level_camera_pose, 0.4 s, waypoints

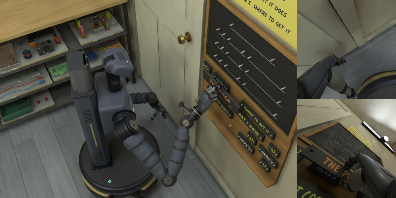R 275 1304 1236, 89 -1 46, -1 -100 -1, 38, tips 15 20 124, 23 73 125, 6 73 125, -10 43 56, -22 41 51. L -46 1874 1540, -29 94 -18, -79 -35 -51, 96, tips 15 12 123, 21 -106 124, 4 -106 125, -13 -107 122, -28 -104 102. Base. Camera 2207, -4 73 68, 100 6 0
R569826559589499546499400499038t500500500i500500500m500500500r500500500l500500500 L489969635471594482421465449096t500500500i500500500m500500500r500500500l500500500 B500500500

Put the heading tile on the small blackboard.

R573790550589498545498400499024t503530491i499483496m499484495l501499501
